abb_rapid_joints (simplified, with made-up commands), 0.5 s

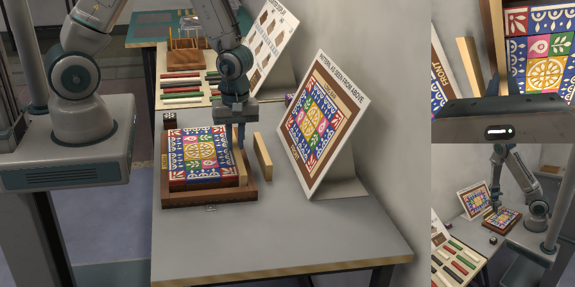R joints -19 31 -28 130 33 26 53, 438 -35 67, 0 0 -100, -100 -1 0, 17. Torso joints 531. Base. Camera 308 -972 640, 7 85 -52, 99 -10 -3
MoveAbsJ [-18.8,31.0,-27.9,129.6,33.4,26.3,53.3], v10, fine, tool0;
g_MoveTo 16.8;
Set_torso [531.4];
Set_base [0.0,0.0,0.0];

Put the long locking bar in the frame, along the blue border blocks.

MoveAbsJ [-18.5,31.3,-27.6,129.6,33.7,26.1,53.0], v10, fine, tool0;
g_MoveTo 31.8;
